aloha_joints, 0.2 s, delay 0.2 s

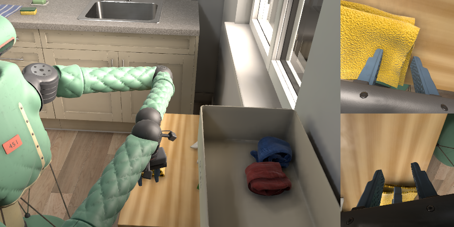R joints 93 33 -85 120 -82 87 143, 606 20 112, -4 13 -99, -83 -56 -4, 44. L joints 73 49 -70 133 85 -102 94, 559 154 40, 0 0 -100, 23 -97 0, 46. Torso joints 463. Camera 897 -750 933, -23 79 -56, 96 29 3
[1.267, 0.861, -1.228, 2.314, 1.490, -1.782, 1.638, 0.41, 1.632, 0.571, -1.491, 2.090, -1.437, 1.511, 2.500, 0.40, 0.463]

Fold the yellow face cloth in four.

[1.358, 0.869, -1.257, 2.309, 1.563, -1.773, 1.646, 0.41, 1.633, 0.571, -1.491, 2.090, -1.436, 1.511, 2.500, 0.40, 0.463]
